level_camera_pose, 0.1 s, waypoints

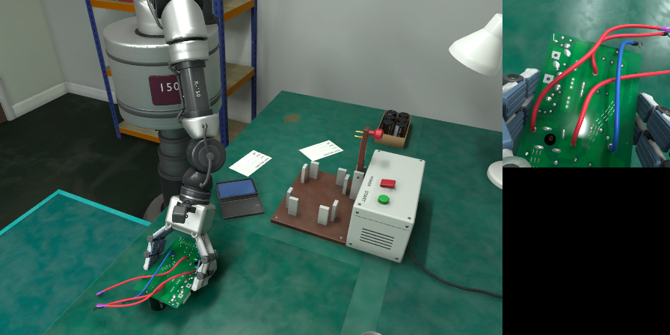R -158 646 528, -25 82 -51, -90 0 43, 104. Camera 695, 0 58 82, 100 0 0
R461662382475582449410500543104

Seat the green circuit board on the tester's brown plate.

R463648383475582448410500543096
